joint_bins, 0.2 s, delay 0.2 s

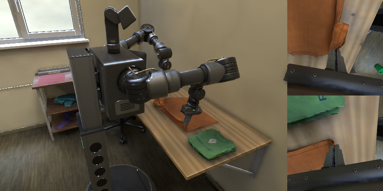R joints 98 14 -123 106 -58 14 89, 427 -133 60, -24 0 -97, -97 0 24, 3. L joints 110 25 -122 120 -61 14 -89, 415 189 136, -17 0 -99, -99 1 17, 2. Torso joints 679. Base. Camera -176 -863 723, 36 82 -45, 91 -41 -1

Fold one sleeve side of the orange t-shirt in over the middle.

126 125 126 113 126 140 118 0 124 121 124 100 126 141 108 8 128 128 128 128
